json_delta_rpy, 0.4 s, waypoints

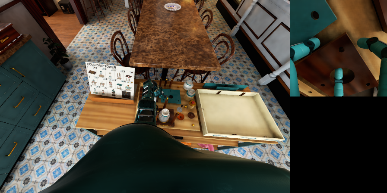R 559 -195 39, 0 1 -100, -18 98 1, 80, tips 0 -48 153, 42 24 152, -42 24 153. Base. Head -11 59. Camera 97 -13 869, 51 -10 -85, -19 -98 0

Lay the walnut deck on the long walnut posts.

{"arm": {"position": {"x": 0.1, "y": -0.2, "z": -1.9}, "rotation": {"roll": -0.1, "pitch": -0.1, "yaw": 0.0}, "grip": 0.42, "thumb": {"thumb_x": 0.0, "thumb_y": 10.8, "thumb_z": 0.0}, "index": {"index_x": -8.6, "index_y": -5.1, "index_z": 0.0}, "middle": {"middle_x": 8.6, "middle_y": -5.1, "middle_z": 0.0}}, "base": {"forward": 0.1, "left": 0.0, "turn_left": 0.0}}
